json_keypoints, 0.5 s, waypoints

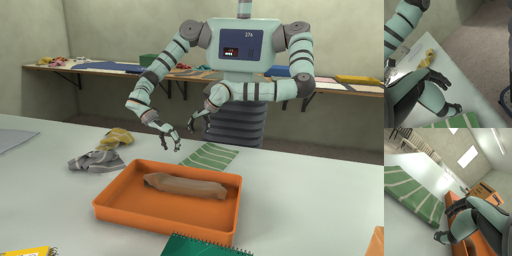R 510 -182 70, 5 27 -96, 38 88 27, 43, tips 12 12 104, 18 67 105, 3 67 106. L 309 -120 66, -7 7 -100, -5 100 7, 44, tips 12 -12 104, 18 -68 105, 3 -68 105. Base. Camera 1283 80 470, -90 -22 -37, -25 97 3
{"right": {"points": [504.5, -214.6, 185.2, 498.1, -209.4, 61.4, 522.0, -154.0, 78.4], "thumb": [12.5, 12.1, 104.4], "index": [17.7, 67.4, 105.3], "middle": [3.4, 67.5, 105.5]}, "left": {"points": [317.4, -127.9, 185.8, 306.8, -88.4, 68.6, 310.3, -151.7, 64.1], "thumb": [12.4, -11.6, 104.1], "index": [17.6, -67.8, 105.2], "middle": [3.2, -67.8, 105.2]}, "base": [0.0, 0.0, 0.000]}

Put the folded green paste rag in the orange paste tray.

{"right": {"points": [472.8, -205.9, 211.4, 440.8, -203.8, 89.9, 502.0, -161.8, 97.4], "thumb": [12.6, 5.9, 104.2], "index": [17.7, 73.1, 105.2], "middle": [3.5, 73.2, 105.4]}, "left": {"points": [394.1, 0.2, 208.7, 354.0, 17.8, 90.8, 398.5, -42.7, 90.6], "thumb": [12.5, -5.5, 104.0], "index": [17.6, -73.3, 105.0], "middle": [3.3, -73.6, 105.0]}, "base": [-0.1, 0.0, 0.000]}
